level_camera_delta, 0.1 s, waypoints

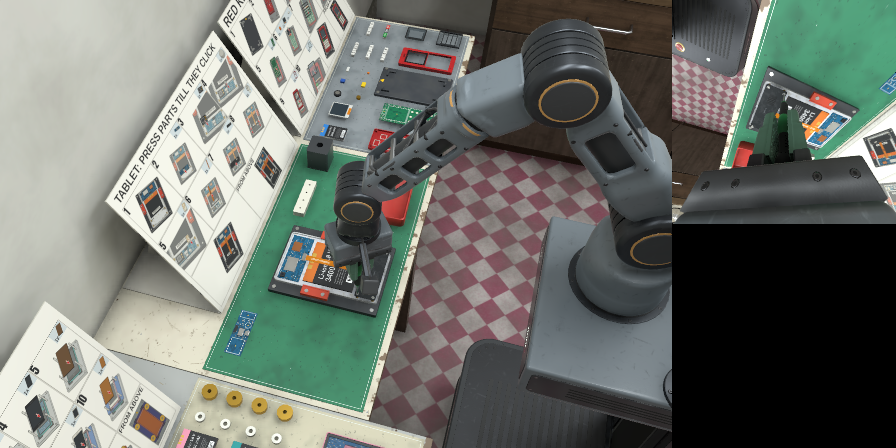R 24 1010 678, 0 100 0, -94 0 -33, 13. Base. Camera 1121, -1 80 60, 100 1 0

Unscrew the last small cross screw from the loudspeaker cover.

R500498500500454501494 B500500500
